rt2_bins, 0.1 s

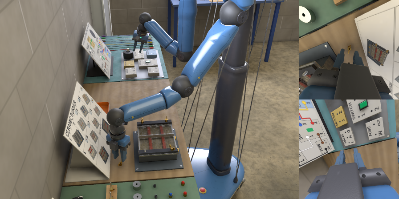R 272 -487 1024, 18 -24 -95, -87 41 -27, 29. L 618 255 873, 0 0 -100, 66 -75 0, 30. Base. Camera 826 1230 1841, -29 -78 -56, -93 36 -2

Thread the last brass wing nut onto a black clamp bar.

0 128 128 128 128 128 128 176 128 128 123 128 128 128 173 128 128 128
